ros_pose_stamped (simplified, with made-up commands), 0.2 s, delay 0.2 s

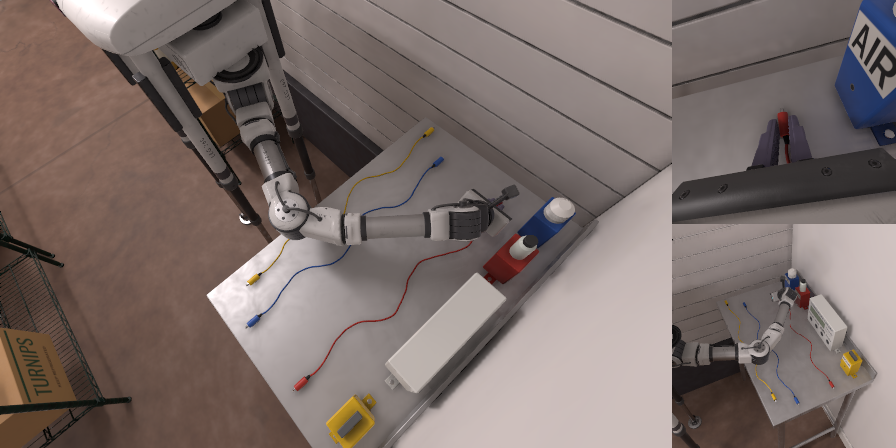R 857 259 16, 5 76 -65, 100 -6 0, 14. Base. Camera 920 -255 803, -37 23 -90, 69 72 -10
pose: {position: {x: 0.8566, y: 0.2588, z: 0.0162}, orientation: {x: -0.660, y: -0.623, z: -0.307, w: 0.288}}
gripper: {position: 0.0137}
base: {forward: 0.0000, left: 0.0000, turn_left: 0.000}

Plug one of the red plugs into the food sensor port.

pose: {position: {x: 0.8571, y: 0.2584, z: 0.0312}, orientation: {x: -0.676, y: -0.605, z: -0.314, w: 0.280}}
gripper: {position: 0.0000}
